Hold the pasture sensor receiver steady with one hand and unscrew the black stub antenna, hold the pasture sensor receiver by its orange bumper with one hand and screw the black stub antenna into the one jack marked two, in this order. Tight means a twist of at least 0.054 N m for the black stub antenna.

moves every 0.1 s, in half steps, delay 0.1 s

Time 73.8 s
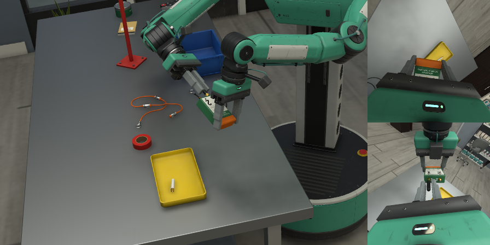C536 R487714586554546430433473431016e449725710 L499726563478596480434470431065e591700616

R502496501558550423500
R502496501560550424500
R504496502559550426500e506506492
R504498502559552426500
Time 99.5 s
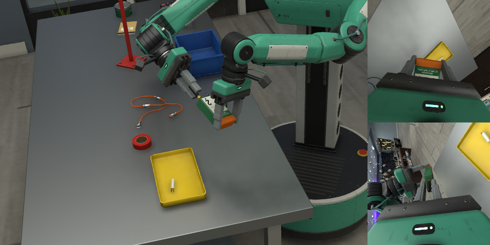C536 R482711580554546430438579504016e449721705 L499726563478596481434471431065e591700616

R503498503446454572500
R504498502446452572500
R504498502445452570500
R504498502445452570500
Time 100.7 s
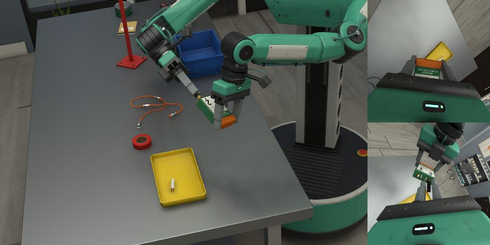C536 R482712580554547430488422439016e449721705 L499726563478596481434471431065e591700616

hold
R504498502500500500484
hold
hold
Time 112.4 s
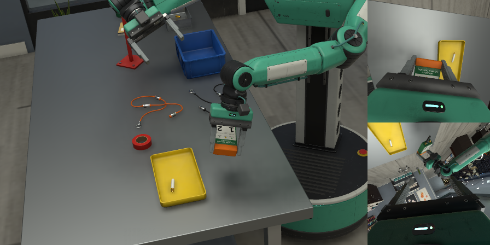C536 R462689606554546429584470544110e437710726 L497745555477592469403478508065e592704617

L502520495488532492500
L502522496488532492500
L502522496488532492500
L502522496488532492500
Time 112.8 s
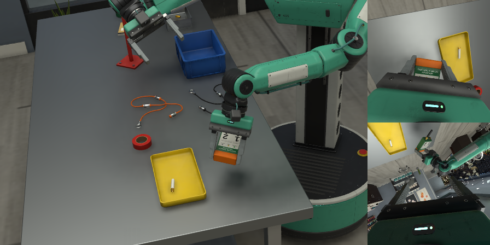C536 R462689606554546429584470544110e437710726 L496751554474591467407486533065e593707617

L502524496488530492500
L502528496488530492500
L502530496488532492500
L503532499490528493500
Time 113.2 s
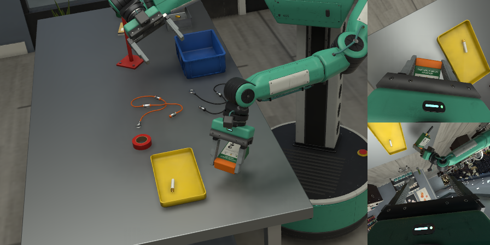C536 R462689606554546429584470544110e437710726 L496757552472589464417496555065e594709617

L503534499493520497500
L503534499496510498500
L502532501
L503522503
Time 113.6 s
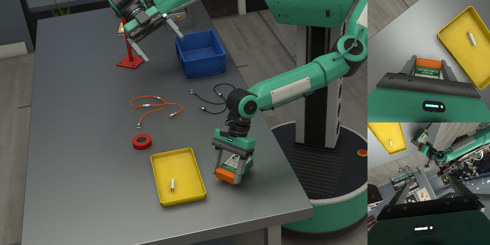C536 R462689606554546429584470544110e437710726 L495765552470588464422499563065e593712618

L504512502
hold
L505498502
hold
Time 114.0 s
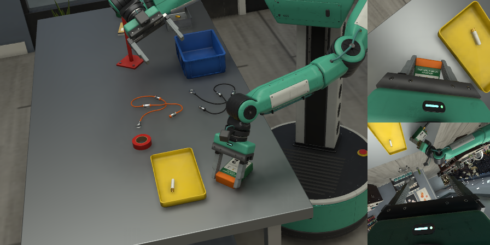C536 R462689607554546429584470544110e437710726 L495767552470588464422499563065e593713619

hold
L503498503500502500520
hold
hold
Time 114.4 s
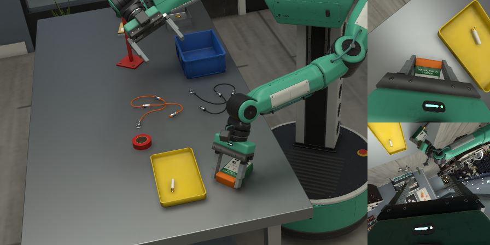C536 R462689607554546429584470544110e437710726 L495767552470589464423499563085e593713619

L504498502
L505494502
L509478509
L515460515499498502525e523506488
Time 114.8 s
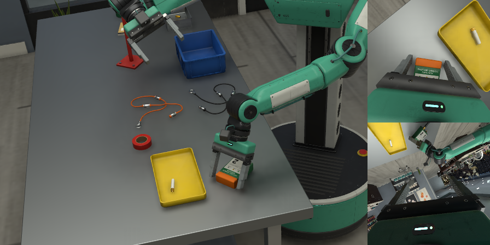C536 R462689606554546429584470544110e437710726 L496766552470589464423499563085e595713618

L521438522
L525426528500500500500
L523418528
L522418525
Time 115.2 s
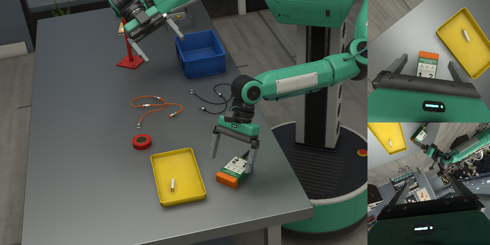C536 R462689606554546429584470544110e437710726 L500751558470588464422499563110e604712613

L519424522
L516436518
L511450514
L509466509
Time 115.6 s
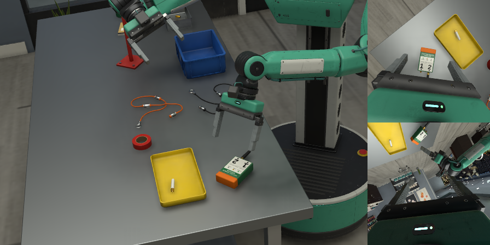C536 R462689607554546429584470544110e437710726 L504738561470588464422500563110e608708609

L505482504
hold
hold
hold
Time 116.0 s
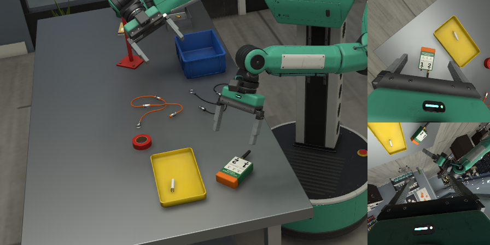C536 R462689606554546429584470544110e437710726 L504736562470588464422499563110e608707609

hold
hold
hold
hold
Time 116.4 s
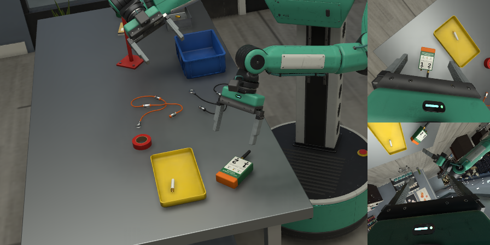C536 R462689606554546429584470544110e437710726 L504736562470588464422499563110e608707609

hold
hold
hold
hold
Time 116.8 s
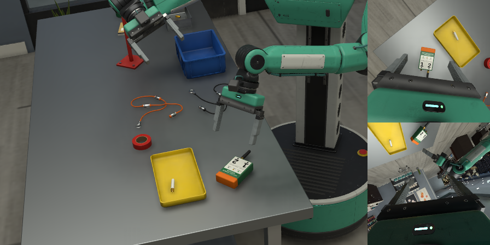C536 R462689606554546429584470544110e437710726 L504736562470588464422499563110e608707609

done
